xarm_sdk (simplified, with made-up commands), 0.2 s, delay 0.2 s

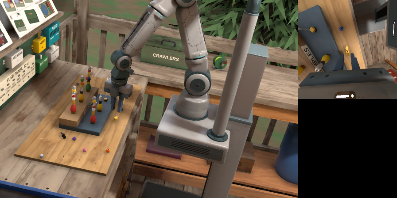R 362 174 72, -1 0 -100, -99 14 1, 20. Base. Camera -1 1448 865, 16 -86 -48, -96 -25 14
arm.set_servo_cartesian([362.5, 174.2, 72.1, 179.6, -0.1, -98.3])
arm.set_gripper_position(157)
base.move(0.0, 0.0, 0.0)

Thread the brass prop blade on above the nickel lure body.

arm.set_servo_cartesian([361.7, 174.4, 46.1, 179.6, -0.1, -93.5])
base.move(-0.1, 0.0, 0.0)
